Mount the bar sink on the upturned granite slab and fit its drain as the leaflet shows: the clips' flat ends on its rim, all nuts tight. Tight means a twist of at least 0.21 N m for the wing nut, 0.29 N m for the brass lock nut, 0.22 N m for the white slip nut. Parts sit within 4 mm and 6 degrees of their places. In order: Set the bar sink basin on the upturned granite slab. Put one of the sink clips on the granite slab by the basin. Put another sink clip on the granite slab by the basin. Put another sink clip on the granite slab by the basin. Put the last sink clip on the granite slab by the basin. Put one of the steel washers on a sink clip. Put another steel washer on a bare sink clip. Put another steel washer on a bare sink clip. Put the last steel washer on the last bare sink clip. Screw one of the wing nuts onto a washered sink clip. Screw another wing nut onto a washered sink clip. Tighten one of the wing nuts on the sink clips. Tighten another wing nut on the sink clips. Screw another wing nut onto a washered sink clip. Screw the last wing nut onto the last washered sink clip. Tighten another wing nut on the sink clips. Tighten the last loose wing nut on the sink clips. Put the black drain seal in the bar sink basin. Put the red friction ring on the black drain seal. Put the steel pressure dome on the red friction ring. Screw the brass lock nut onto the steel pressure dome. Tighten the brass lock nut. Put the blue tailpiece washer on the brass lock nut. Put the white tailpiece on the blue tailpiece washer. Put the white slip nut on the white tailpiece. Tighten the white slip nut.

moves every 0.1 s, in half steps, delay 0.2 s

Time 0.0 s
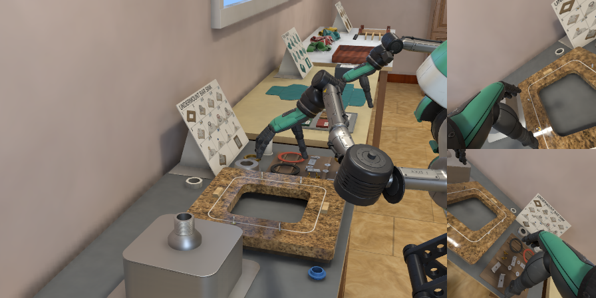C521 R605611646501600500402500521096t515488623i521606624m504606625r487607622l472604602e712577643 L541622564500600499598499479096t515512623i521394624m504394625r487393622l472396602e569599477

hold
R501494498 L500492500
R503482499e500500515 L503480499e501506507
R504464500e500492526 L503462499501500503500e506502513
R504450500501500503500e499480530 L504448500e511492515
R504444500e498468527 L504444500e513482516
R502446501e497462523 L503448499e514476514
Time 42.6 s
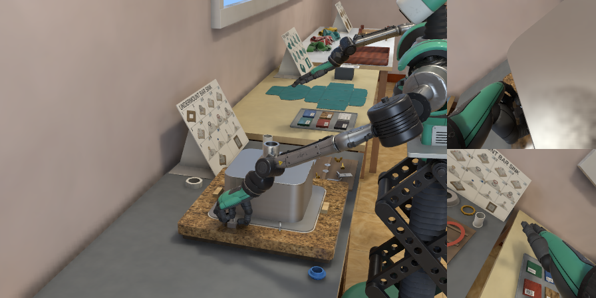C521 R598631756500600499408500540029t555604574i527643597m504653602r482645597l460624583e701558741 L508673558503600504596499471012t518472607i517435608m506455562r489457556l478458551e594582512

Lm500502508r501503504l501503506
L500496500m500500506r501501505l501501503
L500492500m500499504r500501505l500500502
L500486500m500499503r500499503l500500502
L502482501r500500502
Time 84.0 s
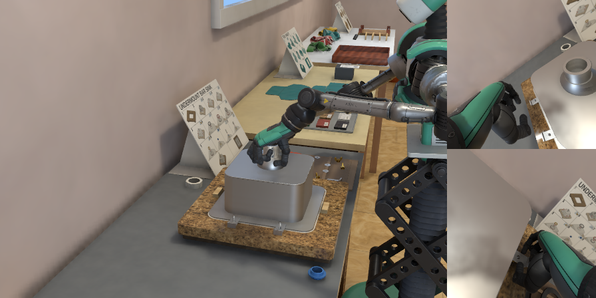C521 R534669638499600498404500529010t518530606i518564608m506545563r490543556l478542550e617619694 L531629556500600500597500477013t517473606i517433607m507457574r491460566l479461560e623576499

R500512500
R501508498t500507497i501494498
Rt500502499i500498499
Rt500499500i500501500
Rt500498500
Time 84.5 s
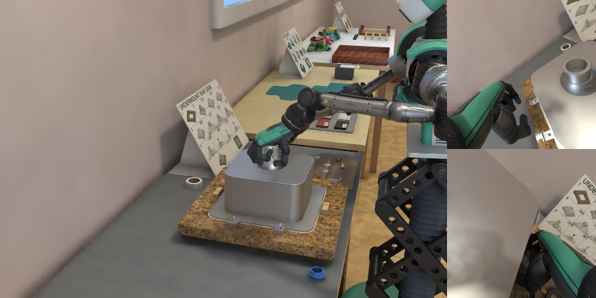C521 R534672638499600498404500529010t518530606i518564608m506545563r490543556l478542550e618620693 L531629556500600500597500477013t517473606i517433607m507457574r491460566l479461560e623576499

R501500503t500497500i500502500
Ri500503500m500499504r500499502l500499501
Ri499502500m500500506r500498506l501498505
Rm500500506r500499505l500498504
Rm500500506r500499503l500500504
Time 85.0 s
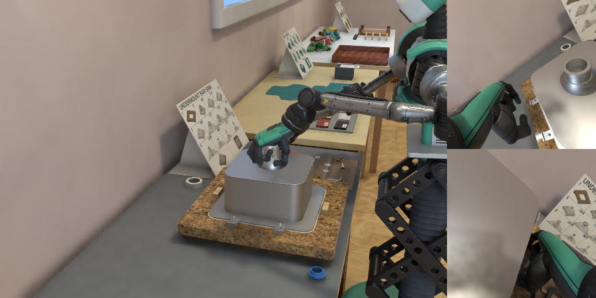C521 R534672638499600498404500529014t517527606i518567608m506545565r490542557l478541551e618620694 L531629556500600500597500477013t517473606i517433607m507457574r491460566l479461560e623576499

R500496500m500499505r500500502l500499504
R500492500m500499504l501499504
R500486500r500500502
R500482500r500500502
R500472500r500500502l500500501
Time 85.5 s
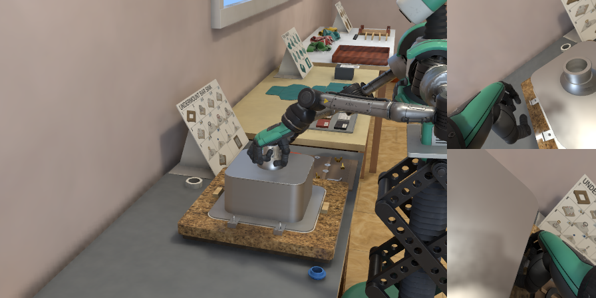C521 R534671638499600498404500529014t518527606i517567608m506544574r490541562l479539558e618620694 L531629556500600500597500477013t517473606i517433607m507457574r491460566l479461560e623576499

R500466500r500500502
R503458503e491484511
R503456508r500499501e491484516
R503468508
hold
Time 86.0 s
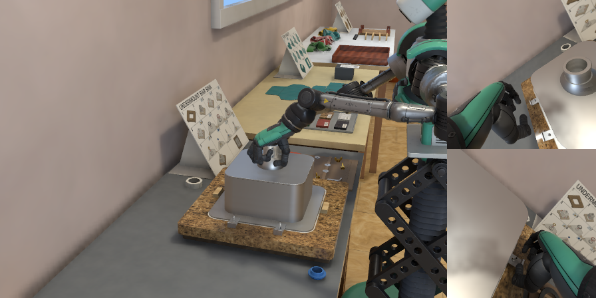C521 R534663638499600498404500529014t518527606i517567608m506544574r490541565l478539560e616617696 L531629556500600500597500477013t517473606i517433607m507457574r491460566l479461560e623576499

R500498500
hold
hold
R519504506500510500500t499495500i499505499
R543508511500520500500t498490501i499509499
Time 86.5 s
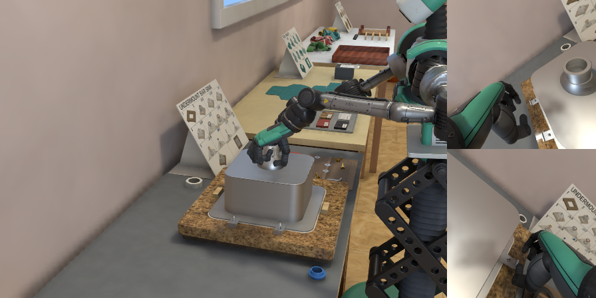C521 R534661639499600498404500529014t518527606i517567608m506544574r490540566l479539560e616617696 L531629556500600500597500477013t517473606i517433607m507457574r491460566l479461560e623576499

R569514515501532498500t498492501
R583518518503540499500t499496500
R595522521503546499500t500499499
R601522523501548498500e540534508
R604522525501548498500e543534506
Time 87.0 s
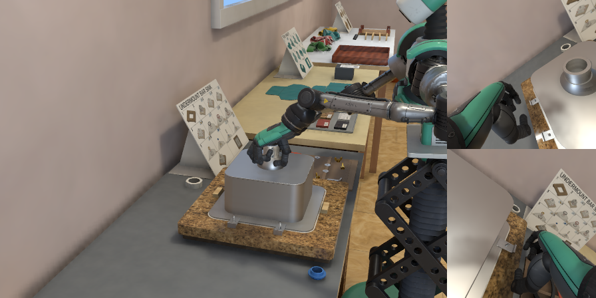C521 R548663642499600499414500550027t516518607i516576607m506544574r490540566l479539560e623624699 L531629556500600500597500477013t517473606i517433607m507457574r491460566l479461560e623576499

R601520523501548498500e542534502
R586518517501542498500e522514509
R571514511501534498500e464452537
R561512514501530498500e425404552
R569514521501534496500e421390541
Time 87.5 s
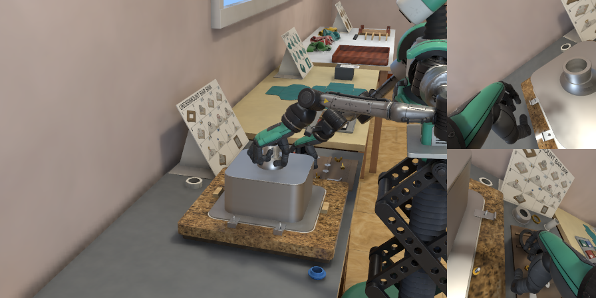C521 R572668647498600498439500579028t516518606i516576607m506544574r490540566l479539560e629627703 L531629556500600500597500477013t517473606i517433607m507457574r491460566l479461560e623576499

R586518526501542496500e439406523
R591520526501544496500e459434510
R584522523501540496500e480464503
R562522516501532496500e494488500
R543522511501522496500e500502500
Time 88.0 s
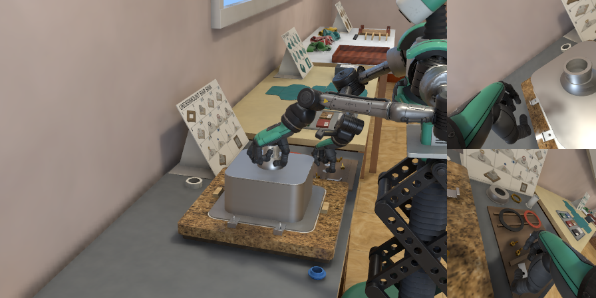C521 R591673652498600499466500594028t516518606i516576607m506544574r490540566l479539560e616608709 L531629556500600500597500477013t517473606i517433607m507457574r491460566l479461560e622576499

R526516506500512496500e503506499
hold
R502500501
hold
hold
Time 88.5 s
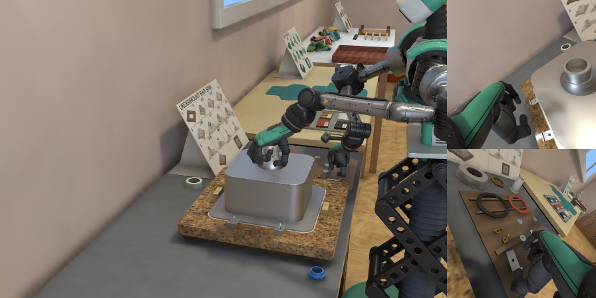C521 R599676654500600500479500598028t516518606i516576607m506544574r490540566l479539560e616608709 L531629556500600500597500477013t517473606i517433607m507457574r491460566l479461560e623576499

R499508497500502500500
R497516497
R497520497
R497520497
R499522497
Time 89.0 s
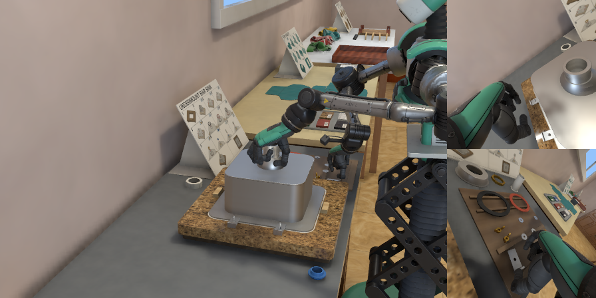C521 R599679653500600500480500598028t516518606i516576607m506544574r490540566l479539560e616609708 L531629556500600500597500477013t517473606i517433607m507457574r491460566l479461560e623576499

R500522500
R500518500
R500512500
R503506503
R507502509
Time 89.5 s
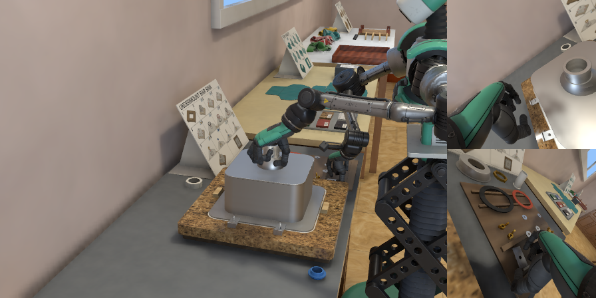C521 R598684653500600500480500598028t516518606i516576607m506544574r490540566l479539560e617611707 L531629556500600500597500477013t517473606i517433607m507457574r491460566l479461560e623576499

R510500513
R512500513500498500500
R514500514500496500500
R513500516500496500500
R512500518500496500500e503488519
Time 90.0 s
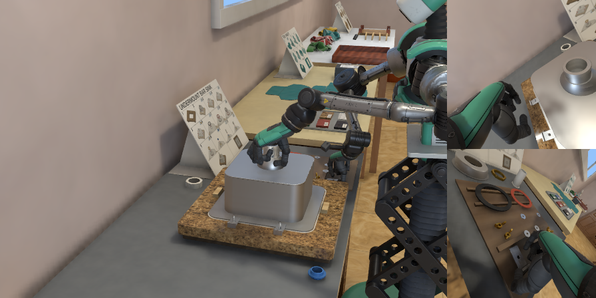C521 R601684656500600499479501598028t516518606i516576607m506544574r490540566l479539560e618611710 L531629556500600500597500477013t517473606i517433607m507457574r491460566l479461560e623576499

R510498519500496500500
R507498520500496500500
R507500520500496500500
R505500519500496500500
R503500519500496500500
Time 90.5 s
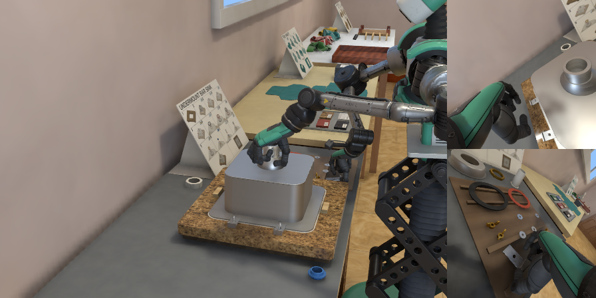C521 R603684660500600499475501597028t516518606i516576607m506544574r490540566l479539560e620609714 L531629556500600500597500477013t517473606i517433607m507457574r491460566l479461560e623576499

hold
R502498501
R501492496
R500486496t500503500i500498500
R487486488t501505500i501495500
